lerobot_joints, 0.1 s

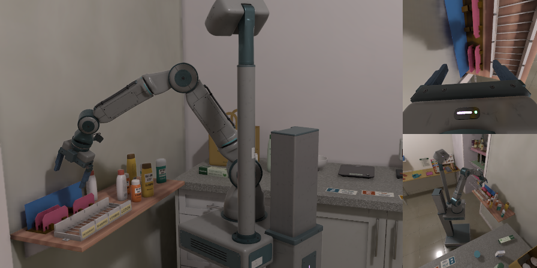R joints -48 26 -1 94 -18 37 -53, 507 423 1106, 42 17 -89, -82 -35 -45, 108. Torso joints 572. Base. Camera -866 1088 1501, 71 -68 -17, -69 -72 -2
{"j1.pos": -47.9, "j2.pos": 26.2, "j3.pos": -0.6, "j4.pos": 93.7, "j5.pos": -18.4, "j6.pos": 37.0, "j7.pos": -53.3, "grip.pos": 98, "t1.pos": 572.2, "forward.pos": 0.0, "left.pos": 0.0, "turn_left.pos": 0.0}

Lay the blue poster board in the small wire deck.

{"j1.pos": -45.2, "j2.pos": 29.7, "j3.pos": 0.8, "j4.pos": 89.0, "j5.pos": -16.6, "j6.pos": 39.5, "j7.pos": -56.6, "grip.pos": 62, "t1.pos": 572.1, "forward.pos": 0.0, "left.pos": 0.0, "turn_left.pos": 0.0}
